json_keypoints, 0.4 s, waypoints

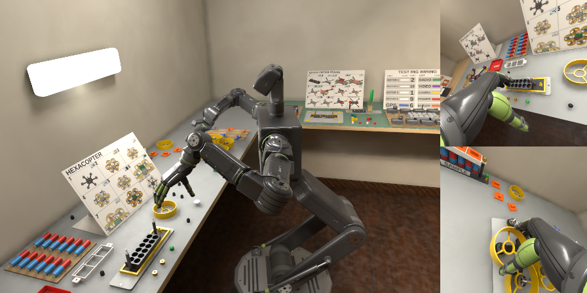R 411 -291 908, 0 1 -100, 69 -72 -1, 95, tips 15 -8 124, 21 104 125, 4 100 126, -12 98 121, -27 97 106. L 402 399 1008, 0 -1 -100, -94 -35 1, 96, tips 15 12 123, 21 -106 124, 4 -106 125, -13 -107 122, -28 -104 102. Base. Camera 136 1319 1590, 10 -91 -39, -99 -7 -8
{"right": {"points": [411.3, -292.2, 1028.2, 371.4, -249.1, 908.8, 450.9, -332.1, 907.6], "thumb": [14.6, -7.8, 124.2], "index": [21.1, 104.1, 124.6], "middle": [3.6, 100.2, 125.6], "ring": [-12.2, 98.1, 121.4], "little": [-27.4, 97.2, 106.0]}, "left": {"points": [402.2, 399.9, 1128.3, 347.4, 378.9, 1008.6, 456.2, 419.2, 1007.9], "thumb": [15.0, 12.0, 123.1], "index": [21.1, -105.7, 124.2], "middle": [4.0, -106.2, 125.3], "ring": [-12.6, -106.9, 121.5], "little": [-28.2, -104.4, 102.2]}, "base": [0.0, 0.0, 0.000]}

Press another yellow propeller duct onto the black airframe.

{"right": {"points": [408.4, -290.5, 1008.0, 380.1, -251.8, 887.0, 449.9, -324.8, 889.5], "thumb": [16.2, 21.5, 127.1], "index": [20.2, 89.4, 127.9], "middle": [5.1, 91.3, 125.6], "ring": [-12.2, 98.4, 121.4], "little": [-27.6, 98.7, 105.8]}, "left": {"points": [402.1, 399.2, 1128.5, 347.1, 379.1, 1008.8, 456.3, 418.3, 1008.2]}, "base": [0.4, 0.4, 0.000]}
